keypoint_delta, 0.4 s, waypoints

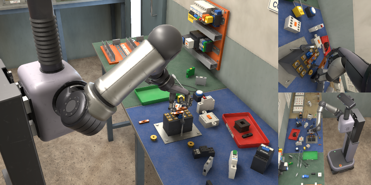R 158 675 891, 13 92 -37, 95 0 33, 25, tips 14 14 91, 13 65 91, 6 38 53, -8 36 47. Base. Camera 792, 0 55 83, 100 0 0

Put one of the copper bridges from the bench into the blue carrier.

R501520502515500506487500497t500503499i500497499m500499501r500500500 B500500500
